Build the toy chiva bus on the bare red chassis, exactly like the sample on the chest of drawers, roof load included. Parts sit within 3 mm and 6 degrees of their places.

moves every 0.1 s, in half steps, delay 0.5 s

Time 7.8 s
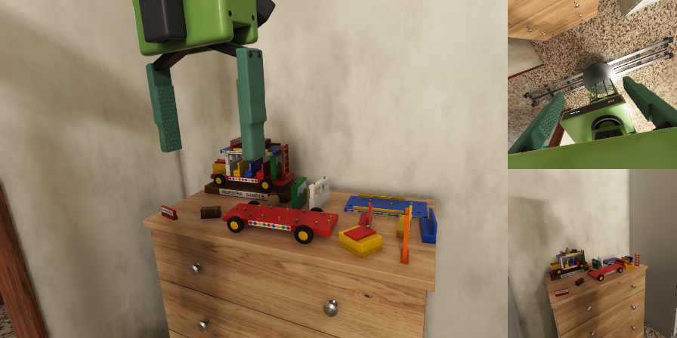C516 R487517329500600500580500441104e443364271

hold
R506500508500502500500
R516500522500506500476
R536500547500512500500
R554500569500520500500
R566502585500530500500
R570504591500536500500
R570504591500542500500
R570506591501546498500
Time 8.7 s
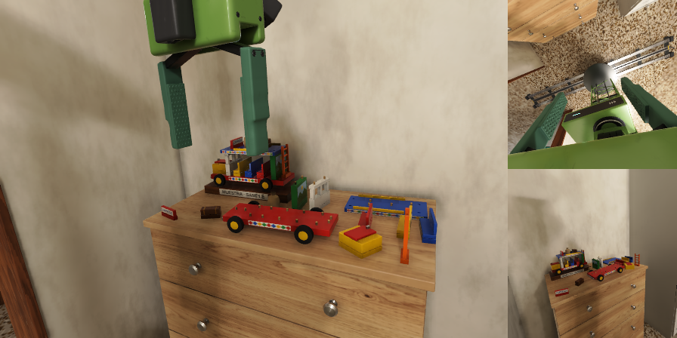C516 R489516333500600500578500438091e444364273

R569510590501548498500
R567514588502548499500
R568520586502550499500
R565524583501554498500
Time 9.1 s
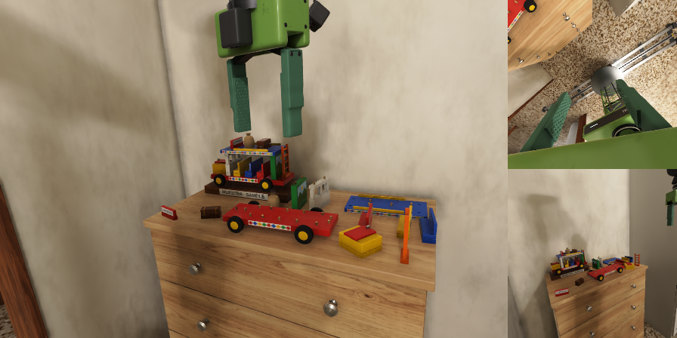C516 R504517351499600499561500421080e456367288

R563530582501554498500
R561536581502554499500
R560544577502554499500
R557552574500554500500
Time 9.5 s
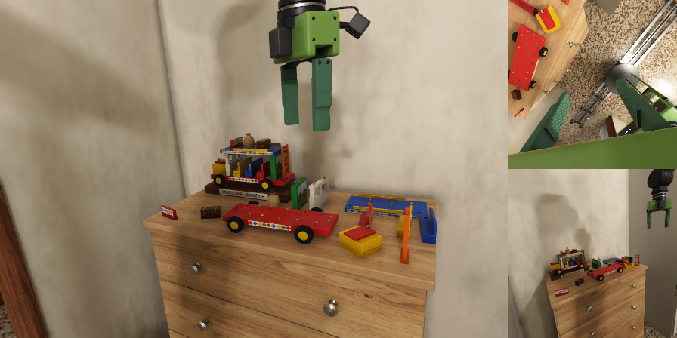C516 R519519371499600499529500404080e469372305

R554562569500554500500
R551570566502552499500
R547578558502550499500
R542588553501550498500
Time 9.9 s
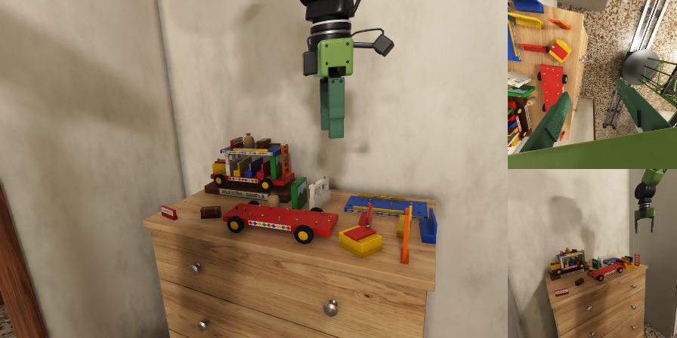C516 R533526388500600500487500401080e482380321

R536596545501548498500
R527602535501542498500
R520600525501536498500
R513596519502530499500
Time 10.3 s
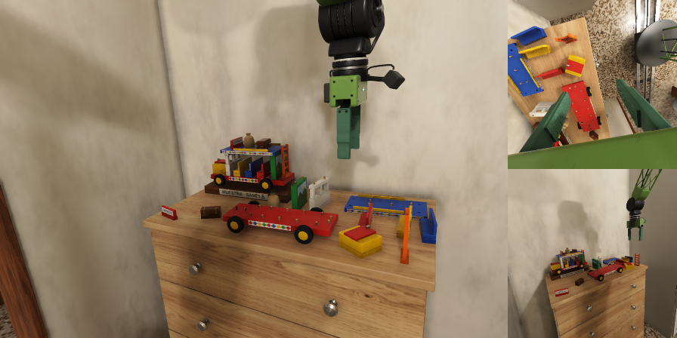C516 R545540404499600500449499414080e495392338

R509578511502522499500
R505558504500516500500
R502548501500512500500
R501546502500510500500
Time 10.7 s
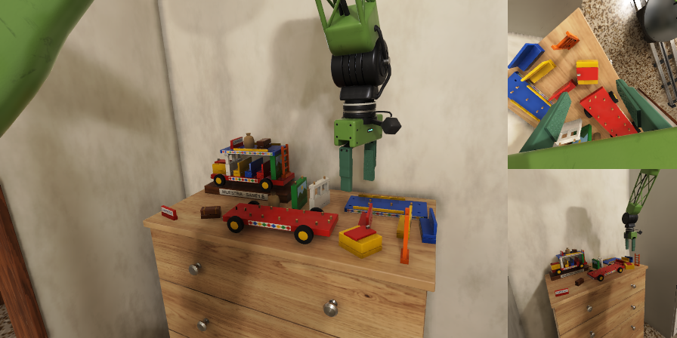C516 R552562413500600499423499436080e507407353

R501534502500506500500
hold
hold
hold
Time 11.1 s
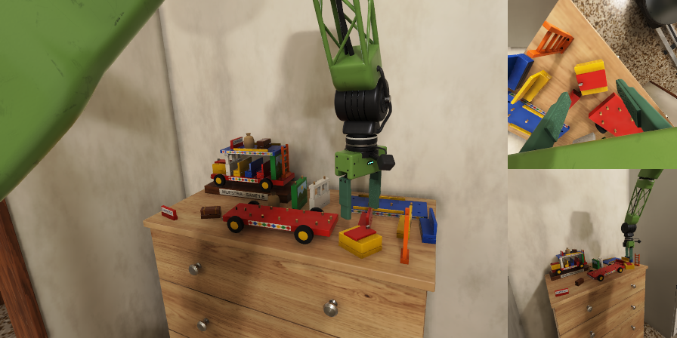C516 R554578415500600500413500450080e514418362

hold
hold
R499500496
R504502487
